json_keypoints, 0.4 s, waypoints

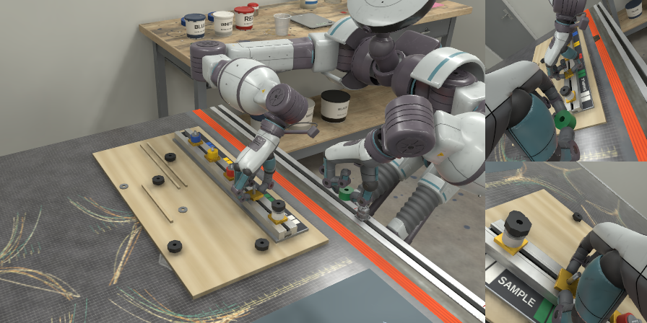R 695 123 41, 5 1 -100, 99 15 5, 15, tips 25 32 133, 26 82 136, 9 54 88. L 643 390 181, 1 -3 -100, -24 97 -3, 12, tips 26 -35 134, 27 -78 136, 9 -56 78. Base. Camera 1296 1041 806, -45 -73 -52, -85 52 1
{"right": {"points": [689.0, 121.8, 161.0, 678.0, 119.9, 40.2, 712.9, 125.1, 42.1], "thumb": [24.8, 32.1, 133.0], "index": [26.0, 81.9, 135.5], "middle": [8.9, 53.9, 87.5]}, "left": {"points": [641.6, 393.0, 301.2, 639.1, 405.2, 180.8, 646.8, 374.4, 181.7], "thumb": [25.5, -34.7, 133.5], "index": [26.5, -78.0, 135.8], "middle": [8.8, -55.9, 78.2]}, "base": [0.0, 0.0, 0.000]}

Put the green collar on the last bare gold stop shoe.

{"right": {"points": [689.7, 123.5, 161.2, 685.7, 123.7, 40.8, 706.2, 123.6, 41.9], "thumb": [25.2, 35.3, 132.0], "index": [26.8, 76.0, 133.2], "middle": [8.9, 53.8, 82.1]}, "left": {"points": [641.6, 393.5, 301.2, 640.5, 399.9, 180.9, 645.3, 380.5, 181.5], "thumb": [26.1, -39.1, 132.2], "index": [27.4, -72.4, 133.7], "middle": [8.8, -55.9, 78.1]}}
